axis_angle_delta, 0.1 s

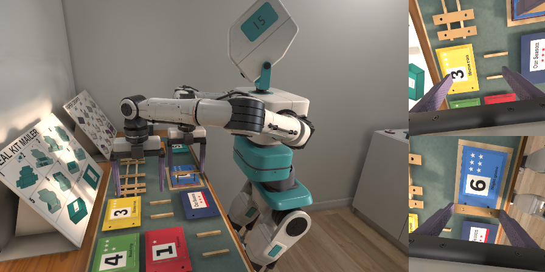R 386 98 73, 0 0 -100, -100 -3 0, 105. L 547 227 91, 0 0 -100, -100 -3 0, 117. Base. Camera 503 885 505, -21 -91 -35, -98 21 3

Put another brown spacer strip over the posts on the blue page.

right position: 0.0 -0.1 -0.3; gripper: 9.9
base: 0.0 0.0 0.0
